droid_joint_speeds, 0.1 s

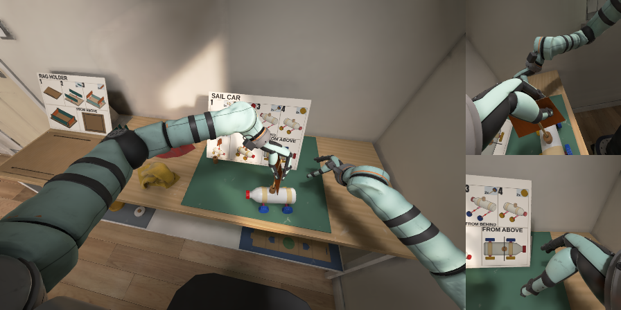R joints 29 43 -29 105 43 -63 102, 559 -186 142, 27 58 -77, 91 -42 0, 75, tips 13 -5 104, 19 80 107, 5 84 105. L joints 73 33 -63 84 127 -69 10, 442 -54 219, -46 -17 -87, -31 95 -2, 0, tips 12 -33 104, 20 -42 105, 5 -43 105. Torso joints 267. Base. Head 11 42. Camera 127 15 642, 65 15 -74, 20 -98 -2

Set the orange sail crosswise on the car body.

[0.00, 0.00, 0.00, 0.00, 0.00, 0.00, 0.00, 0.07, 0.000, 0.000, 0.000, 0.000, 0.000, 0.000, 0.000, 0.000, 0.000, -0.06, -0.05, -0.01, -0.06, -0.05, 0.03, -0.07, 1.00, 0.000, 0.000, 0.000, 0.000, 0.000, 0.000, 0.000, 0.000, 0.000, 0.000, 0.000, 0.000, 0.00, 0.00, 0.00]
